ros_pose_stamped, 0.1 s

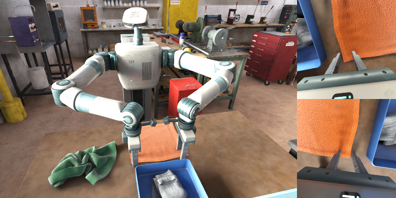R 662 -110 874, -7 1 -100, 100 -4 -7, 47. L 664 110 874, -6 0 -100, -100 3 6, 47. Base. Camera 1228 -156 1499, -86 16 -49, 19 98 0
right_pose: {position: {x: 0.6618, y: -0.1104, z: 0.8744}, orientation: {x: -0.719, y: -0.694, z: 0.021, w: 0.027}}
right_gripper: {position: 0.0466}
left_pose: {position: {x: 0.6638, y: 0.1095, z: 0.8742}, orientation: {x: 0.697, y: -0.717, z: -0.022, w: 0.023}}
left_gripper: {position: 0.0472}
base: {forward: 0.0000, left: 0.0000, turn_left: 0.000}

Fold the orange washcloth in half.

right_pose: {position: {x: 0.6496, y: -0.1098, z: 0.8724}, orientation: {x: -0.719, y: -0.694, z: 0.022, w: 0.029}}
right_gripper: {position: 0.0426}
left_pose: {position: {x: 0.6511, y: 0.1099, z: 0.8713}, orientation: {x: 0.697, y: -0.717, z: -0.024, w: 0.025}}
left_gripper: {position: 0.0400}
base: {forward: 0.0000, left: 0.0000, turn_left: -0.001}
